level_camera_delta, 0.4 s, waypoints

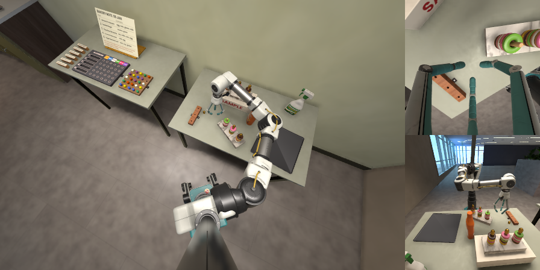R 92 905 544, 0 100 -1, -7 -1 -100, 39, tips 0 -26 199, 22 13 199, -22 13 200. Base. Camera 1038, 0 93 36, 100 0 0

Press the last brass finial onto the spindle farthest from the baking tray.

R422580569502479500501t500500500i500500500m500500500 B500500500
